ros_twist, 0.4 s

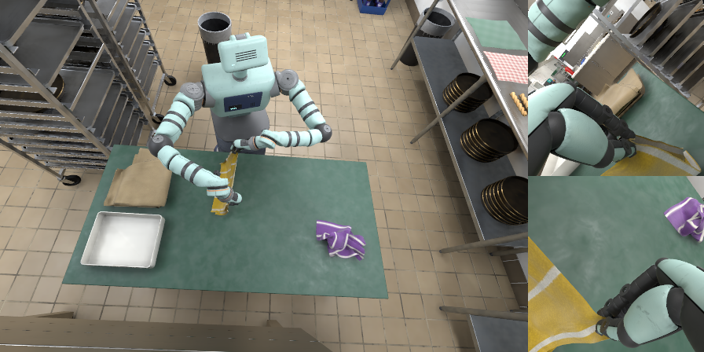R 582 -168 160, -10 -32 -94, 28 90 -33, 0, tips 12 30 104, 18 40 105, 4 39 106. L 333 -89 161, -10 -32 -94, 28 90 -34, 0, tips 13 -32 105, 19 -42 105, 3 -40 105. Base. Camera 930 -180 1147, -40 17 -90, 27 96 7

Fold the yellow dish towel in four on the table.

right_twist: {linear: {x: 0.022, y: 0.071, z: -0.060}, angular: {x: 0.09, y: -0.03, z: 0.00}}
right_gripper: {position: 0.000}
right_thumb: {thumb_x: 0.000, thumb_y: 0.000, thumb_z: 0.000}
right_index: {index_x: 0.000, index_y: 0.000, index_z: 0.000}
right_middle: {middle_x: 0.000, middle_y: 0.000, middle_z: 0.000}
left_twist: {linear: {x: 0.021, y: 0.071, z: -0.062}, angular: {x: 0.10, y: -0.04, z: 0.00}}
left_gripper: {position: 0.000}
left_thumb: {thumb_x: 0.000, thumb_y: 0.000, thumb_z: 0.000}
left_index: {index_x: 0.000, index_y: 0.000, index_z: 0.000}
left_middle: {middle_x: 0.000, middle_y: 0.000, middle_z: 0.000}
cmd_vel: {linear: {x: 0.000, y: 0.000}, angular: {z: 0.000}}
